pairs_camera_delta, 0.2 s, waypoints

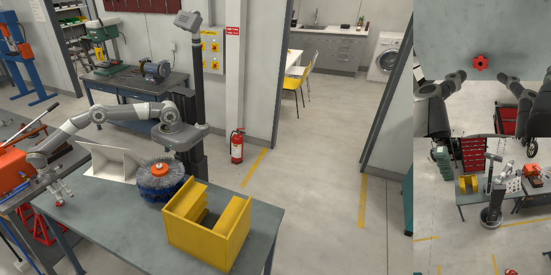R -905 329 1544, 4 83 55, 85 26 -46, 63, tips 0 -44 176, 30 125 157, 0 42 178, -30 125 157. Base. Camera 1192, -4 -83 -55

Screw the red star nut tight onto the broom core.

position x=-1 y=+10 z=+6 grip=+1 thumb thumb_x=+0 thumb_y=+0 thumb_z=+0 index index_x=+0 index_y=+0 index_z=+0 middle middle_x=+0 middle_y=+0 middle_z=+0 ring ring_x=+0 ring_y=-1 ring_z=+0 | base forward=+0 left=+0 turn_left=+0.0
